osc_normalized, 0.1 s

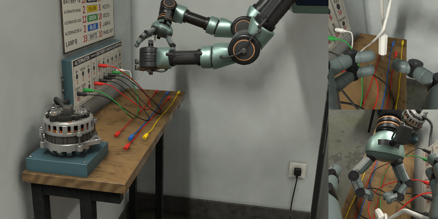R 581 4 266, 1 81 -58, 90 26 37, 126, tips 0 -75 145, 12 73 147, -12 74 146. L 605 -30 192, 19 -93 -31, -98 -19 -2, 22, tips 0 20 129, 12 -19 131, -12 -19 130. Base. Camera 227 1483 501, 20 -93 -30, -98 -22 1

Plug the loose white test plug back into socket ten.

[0.000, 0.000, 0.000, 0.000, 0.000, 0.000, -1.00, 0.000, 0.000, 0.000, 0.000, 0.000, 0.000, 0.000, -0.001, 0.007, 0.002, -0.036, -0.011, 0.000, 0.000, 0.000, 0.65, 0.000, 0.000, 0.000, 0.000, 0.000, 0.000, 0.000, 0.000, 0.000, 0.000, 0.000, 0.000]
